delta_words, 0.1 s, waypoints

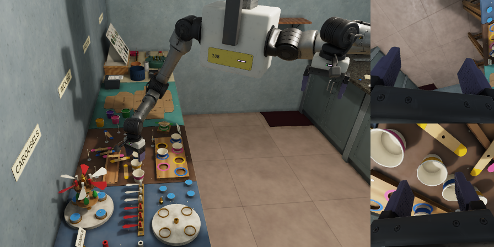R -222 913 1162, 0 100 0, -84 0 55, 68. L 432 373 824, 0 100 0, -88 0 47, 94. Base. Camera 1000, 1 53 85, 100 -3 0

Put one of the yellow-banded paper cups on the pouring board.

R right 1 down 17 tipaway 0 L right 0 B501500500
